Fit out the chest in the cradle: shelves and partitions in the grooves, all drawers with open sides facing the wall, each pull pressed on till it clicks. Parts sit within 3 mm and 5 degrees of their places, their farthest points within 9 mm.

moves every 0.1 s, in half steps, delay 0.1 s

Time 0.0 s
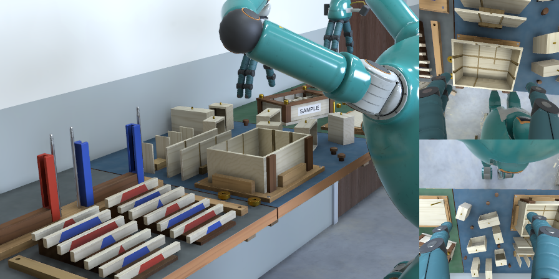C515 R586569728500600500447500415126t500425646i512574647m488574647e621527792 L527581688500600501553499585126t500575645i512426647m488426647e515537615

hold
R500494500e481512503 L500492500e489514506
R502478499501500502500e456522507 L502476499501500502500e477528517
R502462499e447518503 L500462500e472528524
R500454500e453506498 L500456500e477520526
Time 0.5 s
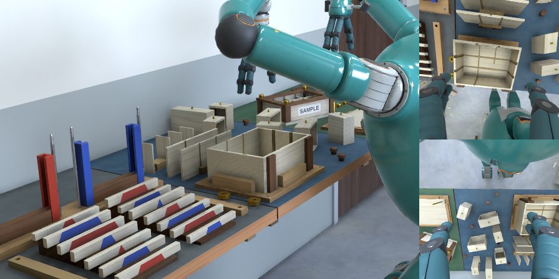C515 R587566728499600500447499415126t500425646i512574647m488574647e617529793 L527578688499600501553500585126t500575645i512426647m488426647e513540617

R498462501e464504496 L500462500e483518527
R496478502e469512496 L499478503e485526528
R497496504499500498500e474522498 L498498501499500498500e488534524
Le493522513
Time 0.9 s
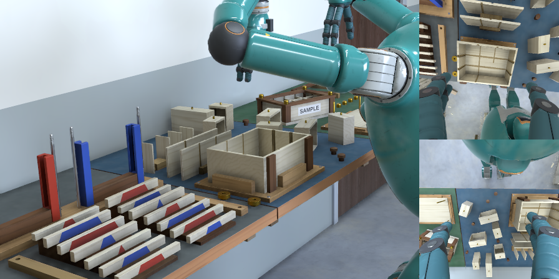C515 R586559728499600499447499415126t500425646i512574647m488574647e609531792 L527571688499600501553499585126t500575645i512426647m488426647e509545622

L500500500
hold
hold
B500500502
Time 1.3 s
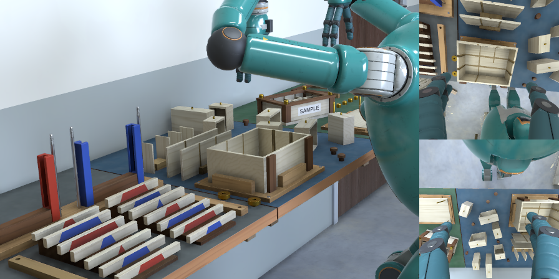C515 R586559728500600499447499415126t500425646i512574647m488574647e607533793 L527571688500600501553499585126t500575645i512426647m488426647e508547624

B502498509
L500500500 B504496520
B507493533
B510491544
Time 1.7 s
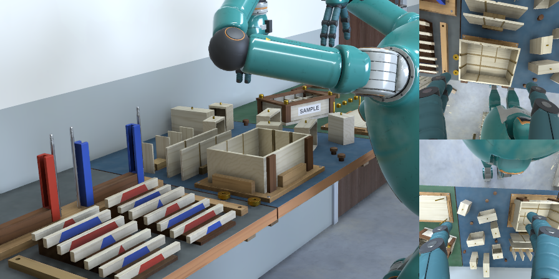C515 R584559728500600499450499413126t500425646i512574647m488574647e604533793 L526571685500600501550499587126t500575645i512426647m488426647e509547621

B512489554
B513488563
B515487570
B516486575
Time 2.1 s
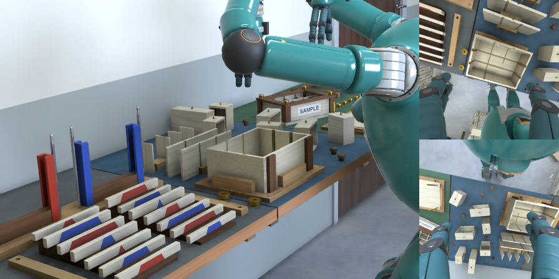C515 R573559725500600499466499406126t500425646i512574647m488574647e583533793 L523571673500600501534499594126t500575645i512426647m488426647e516547609

B517485578
B517485578
B517485577
B516486574
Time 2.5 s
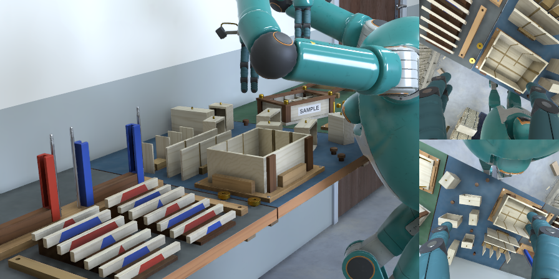C515 R558559718500600499488499401126t500425646i512574647m488574647e554533786 L522571656499600501512499599126t500575645i512426647m488426647e530547592

B515487570
B513488563
B512489555
B510491545
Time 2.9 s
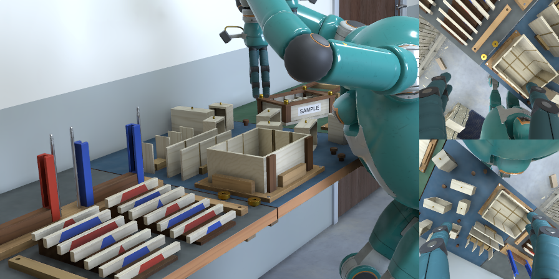C515 R548559709500600499508499400126t500425646i512574647m488574647e529533775 L525572642499600501492499600126t500575645i512426647m488426647e546547580

B507494533
B504496521
B502498509
hold
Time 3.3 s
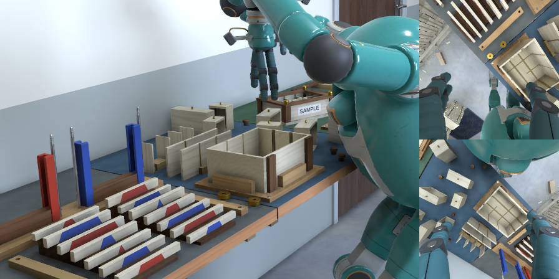C515 R543559705500600499517499401126t500425646i512574647m488574647e517533767 L527572635499600501483499598126t500575645i512426647m488426647e555547575

hold
hold
hold
R496506500500498500500t500507500i500493500m500493500 L496498497500498500500
R489510501500496500500t500512500i500488500m500488500e504500512 L490498494500496500500e506488494
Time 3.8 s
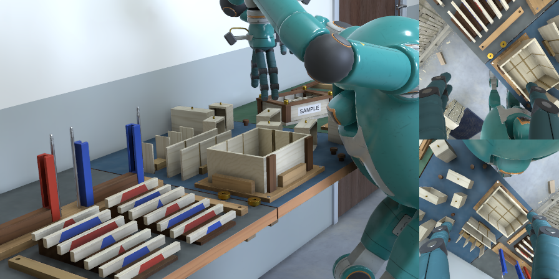C515 R544559705500600499517499401126t500425646i512574647m488574647e516533767 L527571635499600501483499599126t500575645i512426647m488426647e555547575

R485514501500494500500t500511500i500489500m500489500e505498518 L486498491500494500500e512486498
R482514500500492500500t500509499i500490499m500490499e504500516 L486496491500494500500e510486497
R475522500500488500500t500507500i500489500m500489500e503506519 L485496490500492500500e508486498
R467530502500486500500t500506500i500489500m500489500e505508522 L480496488500490500500e507486496
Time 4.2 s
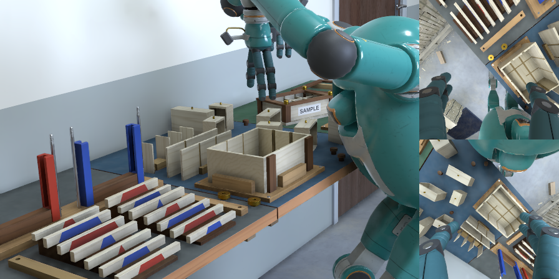C515 R541562705500600499521499402104t500438646i512560647m488560647e517533770 L524571634499600501479499598126t500575645i512426647m488426647e557545575

R462534502500486500500t500506500i500488500m500488500e506508524 L476494485500488500500e508482498
R462534502500484500500t500506500i500489500m500489500e506504524 L473492483500488500500e510478502
R462536502500484500500t500507500i500489500m500489500e506506520 L472492481500486500500e510476502
R460536501501484502500t500508500i500488500m500488500e505506518 L472492481500486500500e508476502
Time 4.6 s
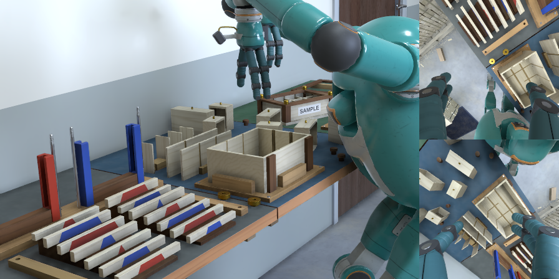C515 R533569706501600500532500405082t500446646i512546647m488546647e518535775 L519570631500600501471499596126t500575645i512426647m488426647e558541574

R460538501501484502500t500509500i500488500m500488500e500514513 L472492481500486500500e506476503
R460536501500482500500t500509500i500488500m500488500 L472492481498486501500e506476506
R461538503500482500500t500509500i500488500m500488500 L470494482498486501500e506478506
R461538503500484500500t500511500i500494500m500494500 L471494484500486500500e504480507
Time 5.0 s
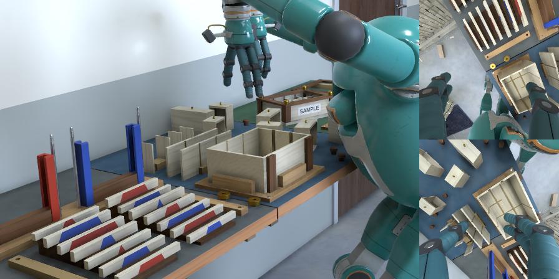C515 R525577706500600500544500410058t500456646i512532647m488532647e518538777 L513568627500600500461500592126t500575645i512426647m488426647e560536575

R461536503498484501500t500512500i500495500m500495500 L473492483500486500500e504480507
R460538501498484501500t500512500 L472492481500486500500e500482509
R460538501501484502500t500504499i500495499m500495499 L470492482500486500500e493496508
R460538501501482502500t500512496i500489497m500489497 L470492482498486501500e491498509
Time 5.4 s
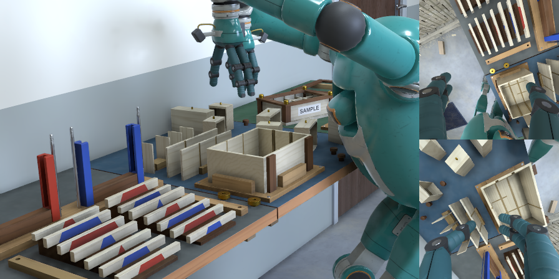C515 R516585706500600500554500416037t500470646i512524647m488524647e516544779 L507566623500600500452500588126t500575645i512426647m488426647e560532577

R462538502500482500500t500504499i500498499m500498499 L472494481498486501500e494492510
R462538502500484500500t500511497i500494498m500494498 L472492481500486500500e499482512
R462538502500484500500t500498502i500506502m500506502 L472492481500486500500
R462538502500484500500 L472494481500486500500
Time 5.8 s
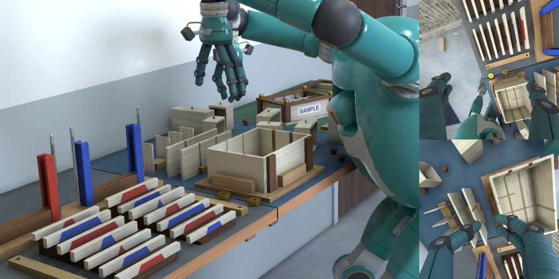C515 R508593707500600500565500424022t500478644i512518645m488518645e515550779 L501565619500600500443500582126t500575645i512426647m488426647e559530579

R462538502498484501500 L470494482498488501500
R462538502498486501500 L470494482498488501500
R464538501500486500500i500501500m500501500 L474492485500488500500
R467536502500486500500 L478492484501488502500
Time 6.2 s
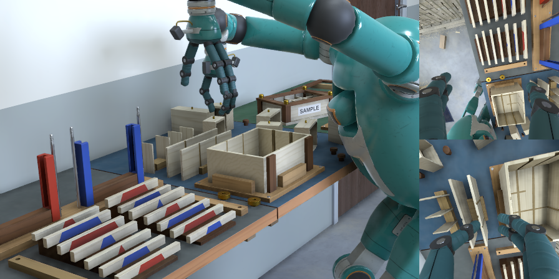C515 R500602707500600500573500432030t500476646i512523647m488523647e514555779 L495563615500600500435500576126t500575645i512426647m488426647e556530582

R473532501501488502500 L478494484498488501500
R478528501501490502500 L479496486498488501500
R482524500500492500500 L480496488500490500500
R482522500498494501500 L483496489500492500500e493492513
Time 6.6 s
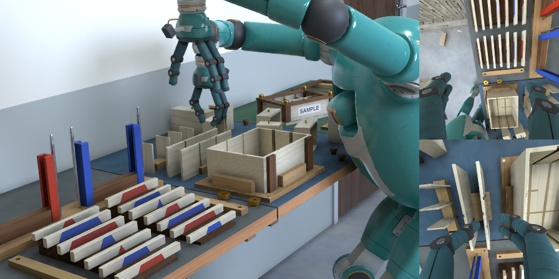C515 R494609707500600501579500439031t500476646i512523647m488523647e513559778 L490562611500600500429500570126t500575645i512426647m488426647e554530584

R488518499498496501500 L486496491e499486512
R496514500 L491496496501496502500e502486508
R498510501 L494498497500496500500
R500510500 L493500495500496500500
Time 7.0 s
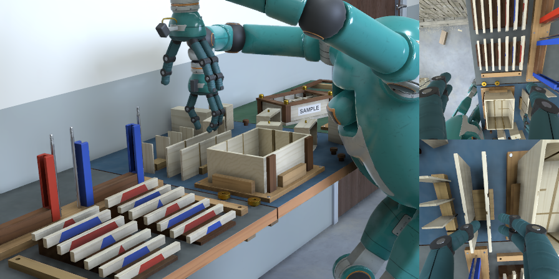C515 R491613707500600500581500442031t500476646i512523647m488523647e513562778 L487561610500600500426500567126t500575645i512426647m488426647e553527587

hold
hold
L500498500
hold
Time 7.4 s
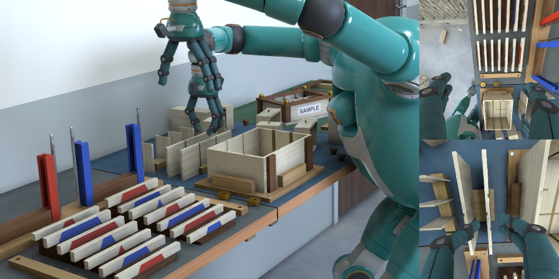C515 R491614707500600500581500441031t500476646i512523647m488523647e513562779 L486561609500600500424500565126t500575645i512426647m488426647e553527588

hold
hold
R499512503500498500500t500505500i500494500m500494500
R500524504e502504504
R499536503t500505500i500494500m500494500
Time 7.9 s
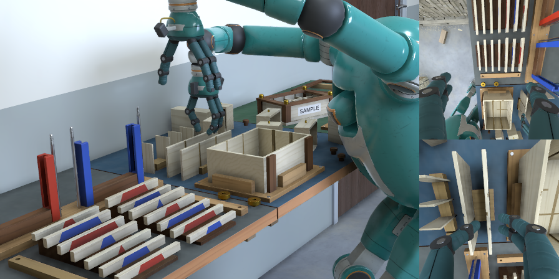C515 R491615707500600500581500442029t500477646i512522647m488522647e513563779 L486561609500600500424500565126t500575645i512426647m488426647e553527588

R498542501t500505500i500494500m500494500
R500536500t500505500i500494500m500494500
R500522500t500505500i500494500m500494500
R500510500t500505500i500494500m500494500
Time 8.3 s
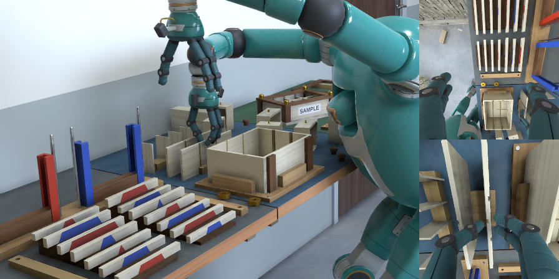C515 R491623708500600500582500442014t500483646i512515647m488515647e514566779 L486561609500600500424500565126t500575645i512426647m488426647e553527588

Rt500505500i500494500m500494500
Rt500505500i500494500m500494500
Rt500504498i500496498m500496498
Rt500512494i500491495m500491495
